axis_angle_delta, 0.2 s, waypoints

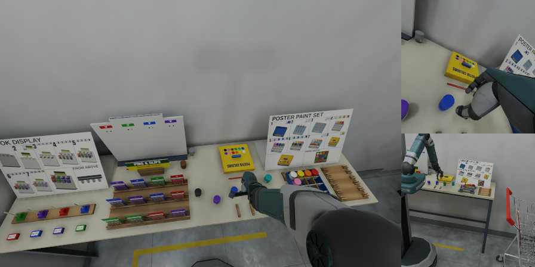R 171 507 81, -11 5 -99, 40 92 0, 22, tips 16 21 125, 16 72 125, 7 44 74. Base. Head 83 52. Camera -51 248 825, 8 62 -78, 99 -12 0

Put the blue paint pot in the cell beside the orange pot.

position: -2.5 0.1 0.0; rotation: -0.15 0.04 0.99 2.5; gripper: 2.2; thumb: 0.0 0.0 0.0; middle: 0.0 0.0 0.0
base: 0.0 0.0 0.0
